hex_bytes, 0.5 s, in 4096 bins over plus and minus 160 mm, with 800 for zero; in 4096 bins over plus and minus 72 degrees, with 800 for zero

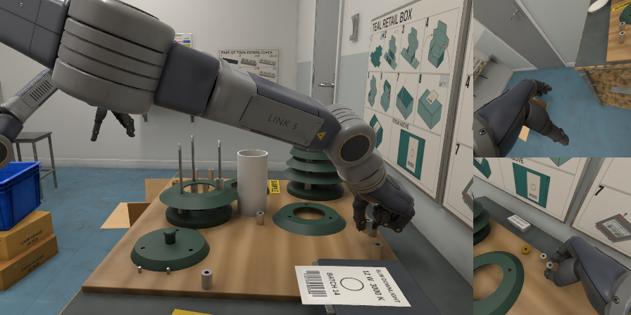R 237 270 584, -7 91 40, 99 0 17, 3, tips 15 33 125, 17 58 126, 6 44 70, -10 40 62, -21 40 56. L -383 202 1081, 0 100 0, -79 0 -62, 96, tips 15 12 123, 21 -106 124, 4 -106 125, -13 -107 122, -28 -104 102. Base. Camera 321, 0 25 97, 100 0 0

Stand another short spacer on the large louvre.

B905105BA8E27FC5FAFFF7F87F27FE8008008008018027D58017FE7D67F68047DD800800800800800800000800800800800800800800800800800800800800800800800800800
